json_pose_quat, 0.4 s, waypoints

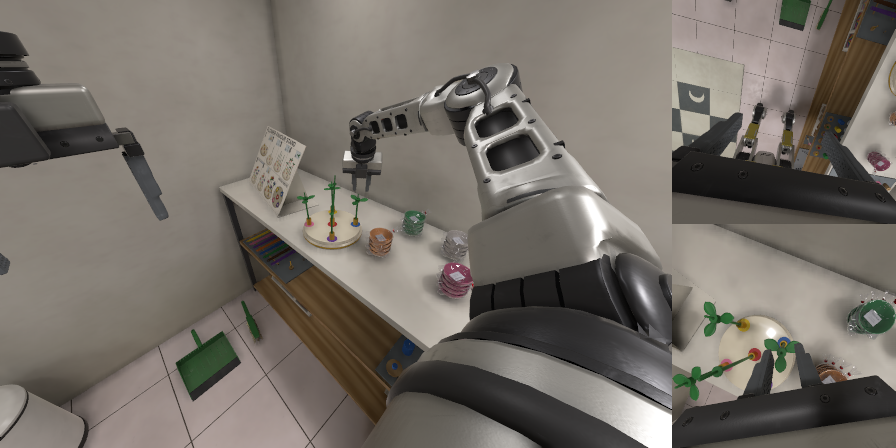R 517 -591 185, 20 -27 -94, -80 -59 0, 30. L 404 -14 370, 0 0 -100, 0 -100 0, 110. Base. Head -45 35. Camera 103 -62 502, 58 -58 -57, -71 -71 0
{"right": {"position": [0.517, -0.591, 0.185], "rotation": [0.078, 0.879, -0.444, 0.155], "gripper": 0.030}, "left": {"position": [0.404, -0.014, 0.370], "rotation": [0.000, 1.000, 0.001, -0.001], "gripper": 0.110}, "base": [0.000, 0.000, 0.000], "head": [-0.785, 0.609]}

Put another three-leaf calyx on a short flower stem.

{"right": {"position": [0.455, -0.589, 0.199], "rotation": [0.085, 0.857, -0.485, 0.152]}, "left": {"position": [0.403, -0.014, 0.370]}}
